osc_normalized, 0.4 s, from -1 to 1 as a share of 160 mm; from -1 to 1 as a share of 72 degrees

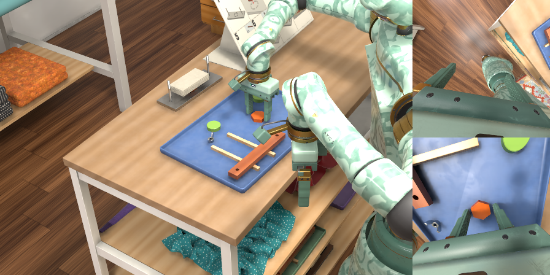R 451 -191 24, 1 0 -100, 82 -58 1, 52. L 351 319 220, 0 0 -100, 0 -100 0, 110. Base. Camera 414 1307 1098, 10 -79 -61, -99 -8 -6

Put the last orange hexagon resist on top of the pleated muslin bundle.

[0.001, 0.002, -0.019, 0.000, 0.001, 0.006, 0.50, 0.000, 0.000, 0.000, 0.000, 0.000, 0.000, -1.00, 0.000, 0.000, 0.000]
